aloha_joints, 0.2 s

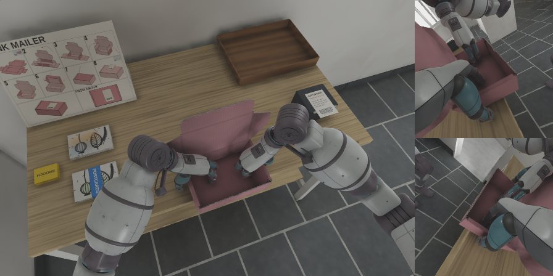R joints 59 34 -30 115 62 -100 -45, 611 -154 835, 11 -27 -96, -1 96 -27, 31, tips 22 37 153, 30 89 154, 6 88 155. L joints 65 31 -39 105 75 -88 -37, 627 61 827, -8 4 -100, -2 100 4, 83, tips 21 -7 154, 30 -108 155, 6 -112 155. Torso joints 422. Base. Camera 329 132 1658, 47 -17 -87, -33 -94 1
[1.140, 0.548, -0.674, 1.838, 1.313, -1.543, -0.653, 0.69, 0.021, -0.007, 0.154, 0.030, -0.108, 0.155, 0.006, -0.112, 0.155, 1.029, 0.600, -0.528, 2.010, 1.086, -1.738, -0.783, 0.26, 0.022, 0.037, 0.153, 0.030, 0.089, 0.154, 0.006, 0.088, 0.155, 0.422, 0.000, 0.000, 0.000]

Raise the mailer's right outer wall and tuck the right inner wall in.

[1.153, 0.536, -0.704, 1.808, 1.294, -1.570, -0.641, 0.76, 0.021, -0.007, 0.154, 0.030, -0.108, 0.155, 0.004, -0.128, 0.157, 1.029, 0.606, -0.523, 1.999, 1.092, -1.736, -0.794, 0.24, 0.022, 0.038, 0.153, 0.030, 0.090, 0.154, 0.006, 0.086, 0.155, 0.421, 0.000, 0.000, 0.000]
